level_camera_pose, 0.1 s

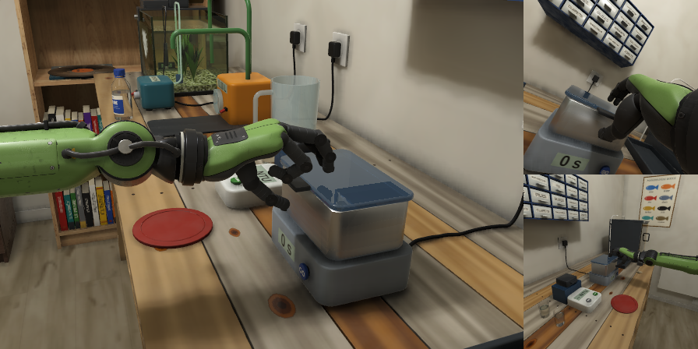R 55 247 570, 70 69 20, 69 -72 8, 60, tips 15 9 124, 23 85 125, 6 84 125, -10 40 66. Camera 387, 0 38 92, 100 -1 0
R514562392570569520569428508060t500500500i500500500m500500500r500500500

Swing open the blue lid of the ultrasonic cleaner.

R516560393569571515570429509061r500500501
